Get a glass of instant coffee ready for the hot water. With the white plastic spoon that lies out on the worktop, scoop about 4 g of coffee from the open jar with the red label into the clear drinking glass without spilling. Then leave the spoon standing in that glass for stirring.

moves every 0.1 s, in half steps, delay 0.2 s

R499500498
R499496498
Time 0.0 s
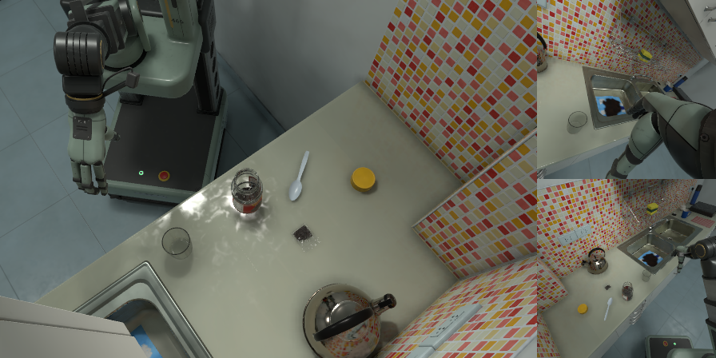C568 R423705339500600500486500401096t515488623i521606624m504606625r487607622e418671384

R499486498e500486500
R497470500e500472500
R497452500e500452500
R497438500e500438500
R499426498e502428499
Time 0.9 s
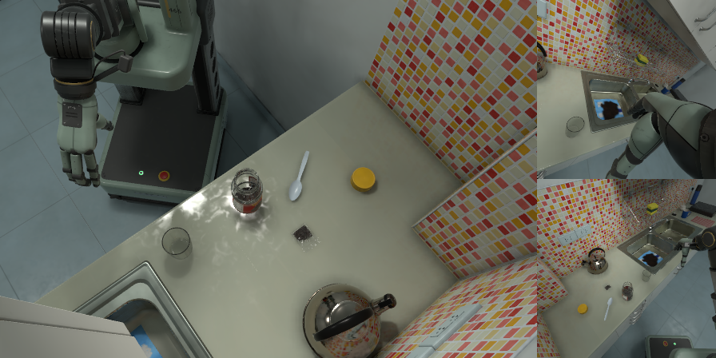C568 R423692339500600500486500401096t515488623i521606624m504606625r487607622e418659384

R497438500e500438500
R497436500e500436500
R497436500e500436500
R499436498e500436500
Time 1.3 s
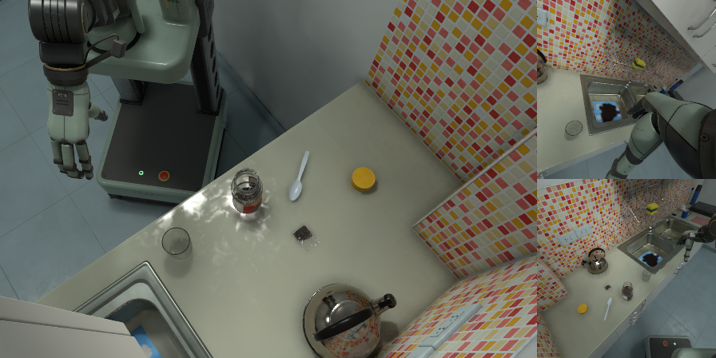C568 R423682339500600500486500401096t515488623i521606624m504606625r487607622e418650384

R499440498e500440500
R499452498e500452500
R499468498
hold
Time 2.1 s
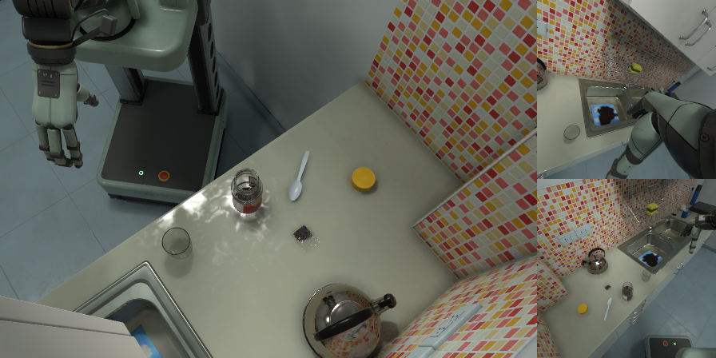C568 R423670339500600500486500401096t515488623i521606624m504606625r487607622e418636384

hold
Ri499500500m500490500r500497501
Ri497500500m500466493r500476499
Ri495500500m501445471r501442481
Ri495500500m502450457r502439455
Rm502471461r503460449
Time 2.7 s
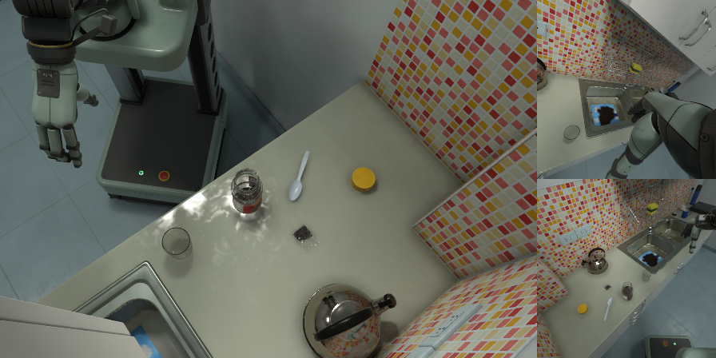C568 R423670339500600500486500401086t515488623i518605624m505572618r487579620e418636384

Rm501491479
Rm501497492r501499484
Rm500500494
Ri500497501
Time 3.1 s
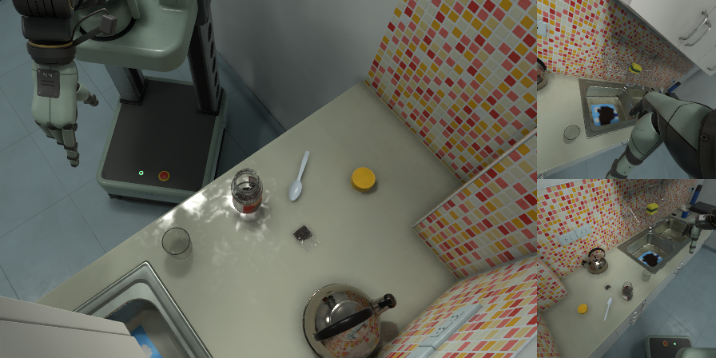C568 R423670339500600500486500401072t515488623i515605624m506544579r490540571e418636384

R521512491503490500500t500504501i500491502
R556532481503476500500t500507501i500488501
R592552474506462501500t500510501i500487499
R615566471507454499500t500510500i500489493
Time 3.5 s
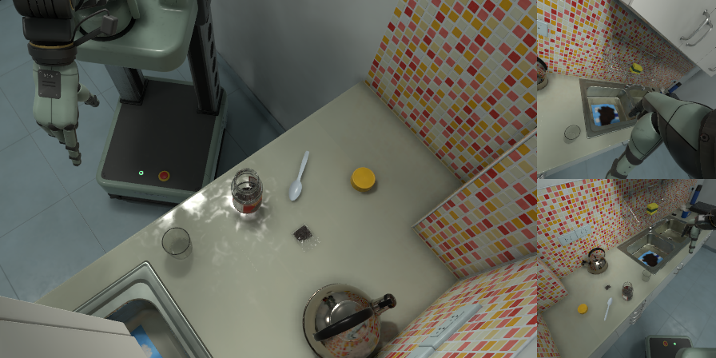C568 R426671338500600501490501401064t515491624i515597626m506544574r490540567e419637383

R623572475507450499500t500509499i500490488
R625576481507450499500t500510495i501490485
R625580488506450498500t500511488i501491489
R624582497505452496500t500512484i501490494
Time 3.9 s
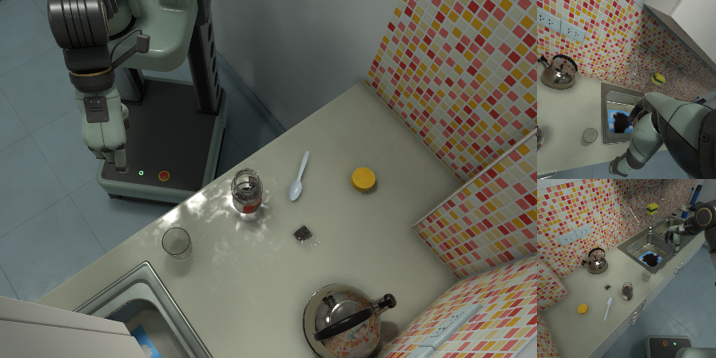C568 R444682334498600504514505401044t515504623i516581614m506544574r490540567e429644377

R624586502506454495500t501510487i501490498
R621588509506454495500t501509492i501494499
R619590516505456493500t501509498i500495500
R616590521505458493500t500503499i500499499
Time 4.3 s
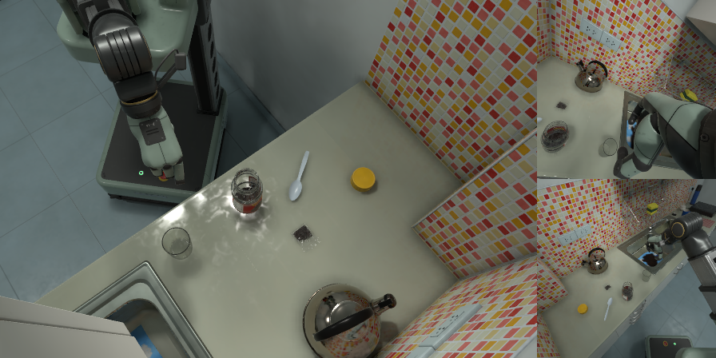C568 R460693334498600507536507407026t516516608i517571608m506544574r490540567e437652375

R613592528504458492500t500504499i501494498m500500498r500501498
R611594532504460492500t500498500i500499500m500499500r500500499
R608596537505462491500t500501500m500500501
R604596543505462491500t501504500m500500501
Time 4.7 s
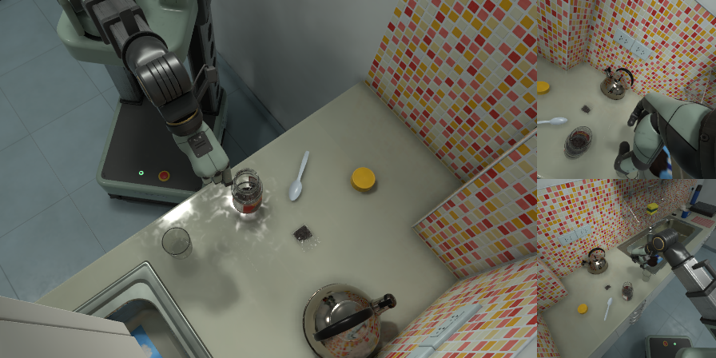C568 R481709338499600509558508419017t517523606i518566606m506544573r490540565e450666373

R601598548505464491500t501507498i501494498m500500499r500500499
R599598552505466491500t500501500i500501500m500500499r500500501
R594600556505466491500t500501500i500499500m500500501
R590602559505468491500t500499501i499503501m500500501r500500501
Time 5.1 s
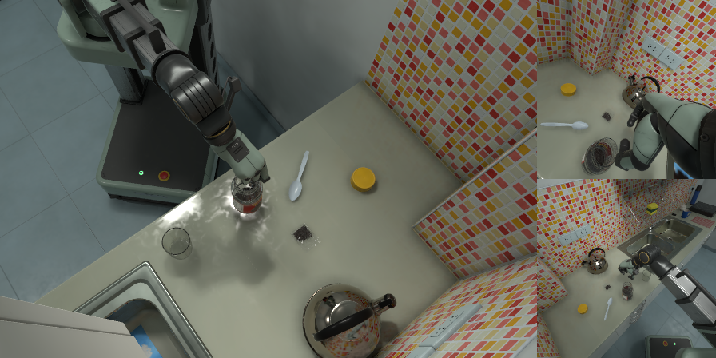C568 R497725345500599512573508432012t517527605i518564607m506543573r490540565e460679374

R586604565504468492500
R583604567503470490500
R578606571504472489500
R574606572504474489500
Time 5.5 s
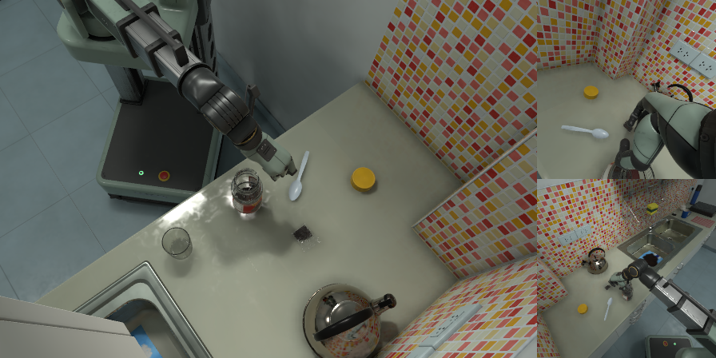C568 R509738353502599514583507444014t517526606i517567608m506543574r490540566e466689376

R569608575505474491500
R565608576505476491500
R562610579505476491500
R557612580505478491500
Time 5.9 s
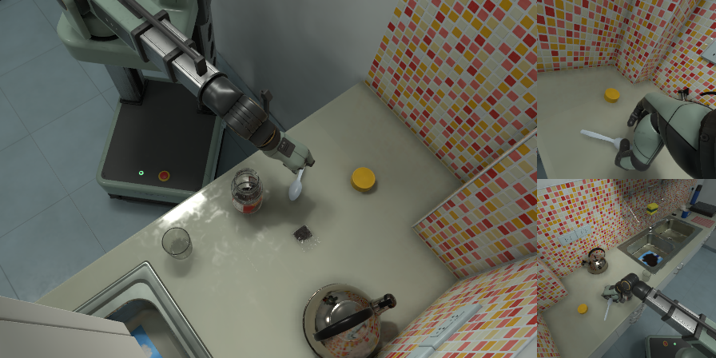C568 R521755364504599517590504456014t517526606i517567608m506543574r490540566e474704381

R545592567504482492500
R526558543
hold
hold
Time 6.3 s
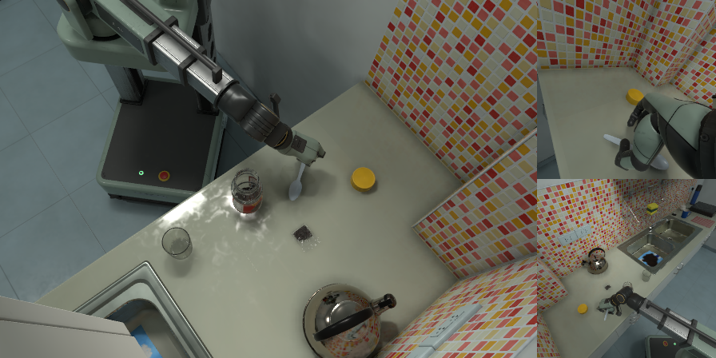C568 R530771376506598520594501467014t517526606i517567608m506543574r490540566e480718387

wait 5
R496496498
hold
hold
hold
R497500500
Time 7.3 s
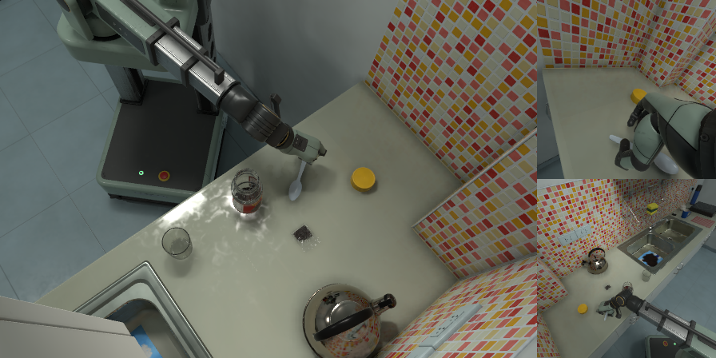C568 R531773377507598520595500468014t517526606i517567608m506543574r490540566e481722389

R502514499
R504528499
R506540498500502500500
R508544497
R506544498
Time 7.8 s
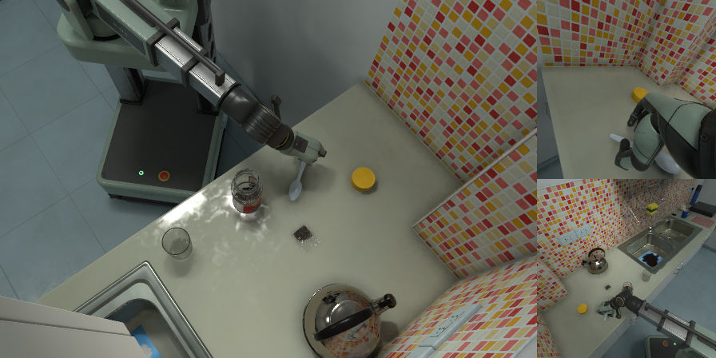C568 R531776377507598520595500468014t517526606i517567608m506543574r490540566e481723389

R504540499
R502536499
R500530500
R499520498
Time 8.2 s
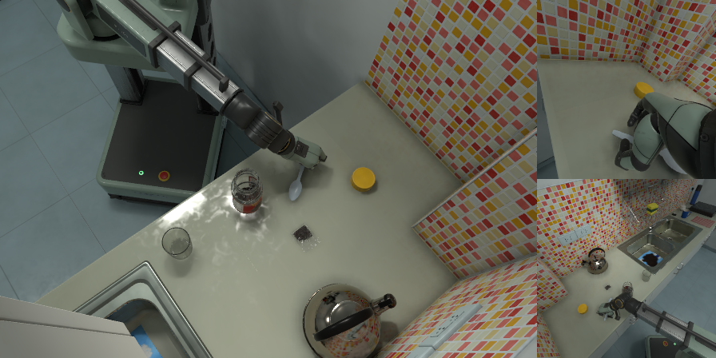C568 R533783377507598520595500467014t517526606i517567608m506543574r490540566e483730388

hold
hold
hold
hold
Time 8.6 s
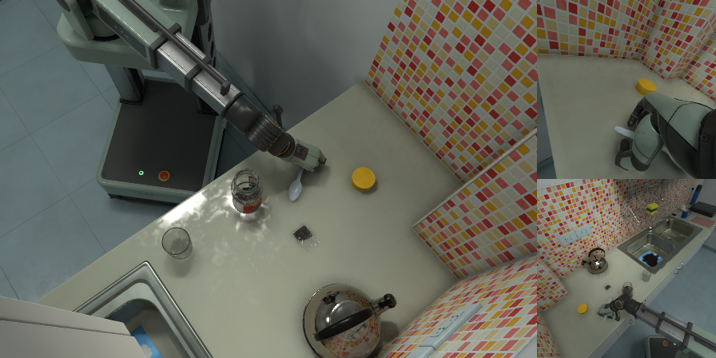C568 R533786377507598520595500467014t517526606i517567608m506543574r490540566e483732388

Rt500502500i500498500
Rt500505500i500495500
hold
Ri500495500
Rt500502500i500495500
Ri500495500
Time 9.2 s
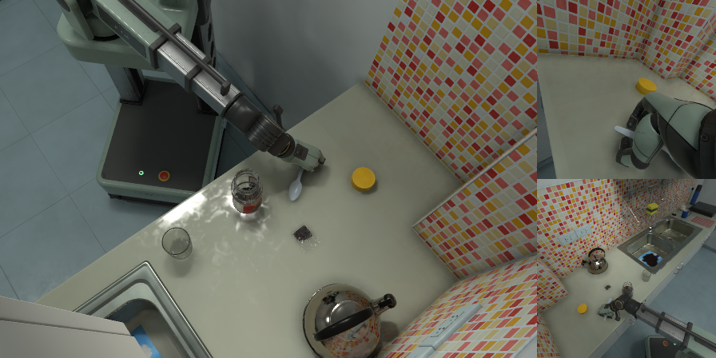C568 R533786377507598520595500467007t517531606i518563608m506543574r490540566e483732388

Rt500502500i500495500
Rt500503500i500495500
Rt500504500i500495500
Rt500504500i500495500
